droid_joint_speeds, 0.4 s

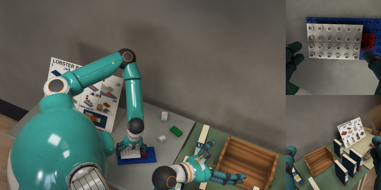R joints 27 75 44 135 -113 83 -52, 427 -381 536, 98 7 -21, 6 -100 -4, 126, tips 0 -75 146, 12 74 147, -12 74 147. L joints 111 36 -115 121 -95 61 86, 322 96 60, 1 18 -98, 95 -32 -5, 105, tips 0 61 145, 12 -61 146, -12 -60 146. Torso joints 468. Base. Camera -138 -876 1439, 34 65 -68, 91 -41 6

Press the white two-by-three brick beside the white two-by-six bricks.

[0.00, 0.00, -0.01, 0.00, 0.00, 0.00, 0.00, 0.00, 0.000, 0.000, 0.000, 0.000, 0.000, 0.000, 0.000, 0.000, 0.000, 0.23, 0.32, -0.06, 0.32, -0.44, 0.07, 0.15, 0.42, 0.000, -0.017, 0.000, 0.000, 0.041, 0.000, 0.000, 0.045, 0.000, 0.000, 0.000, 0.000, 0.000]
